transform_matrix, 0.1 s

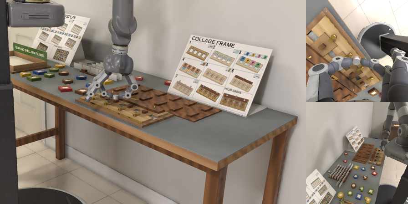R 317 -212 73, -7 2 -100, -95 30 7, 20, tips 0 -24 157, 30 103 173, 0 19 159, -30 101 173. Base. Camera -217 -1547 539, 44 84 -32, 89 -45 6
matrix: -0.303 -0.951 -0.066 0.317 -0.953 0.302 0.022 -0.212 -0.002 0.069 -0.998 0.073; gripper: 0.020; thumb: 0.000 -0.024 0.157; index: 0.030 0.103 0.173; middle: 0.000 0.019 0.159; ring: -0.030 0.101 0.173
base: 0.000 0.000 0.000

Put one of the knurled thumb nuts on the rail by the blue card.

matrix: -0.303 -0.951 -0.066 0.317 -0.953 0.302 0.022 -0.212 -0.001 0.069 -0.998 0.073; gripper: 0.005; thumb: 0.000 -0.022 0.156; middle: 0.000 0.016 0.158
base: 0.000 0.000 0.122
